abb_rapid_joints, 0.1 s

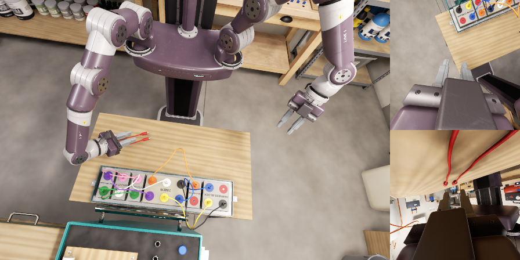R joints 18 65 44 31 -155 -95 -161, 394 -197 53, -58 63 -52, -74 -68 0, 26. L joints 47 18 0 117 -142 -46 73, 384 385 296, 38 -25 -89, -56 -83 -1, 30. Torso joints 809. Base. Camera 706 28 873, -42 6 -90, -8 99 11
T_ROB_R: MoveAbsJ [17.8,64.9,44.2,30.5,-155.0,-94.5,-161.2], vmax, fine, tool0;
T_ROB_R: g_MoveTo 26.4;
T_ROB_L: MoveAbsJ [46.5,17.9,-0.2,117.5,-142.3,-46.3,72.5], vmax, fine, tool0;
T_ROB_L: g_MoveTo 30.4;
Set_torso [809.2];
Set_base [0.0,0.0,0.0];

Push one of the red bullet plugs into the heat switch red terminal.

T_ROB_R: MoveAbsJ [18.9,57.7,52.7,36.1,-150.1,-86.7,-160.7], vmax, fine, tool0;
T_ROB_L: MoveAbsJ [46.6,17.9,-0.2,117.5,-142.2,-46.3,72.4], vmax, fine, tool0;
Set_base [0.1,-0.1,0.0];
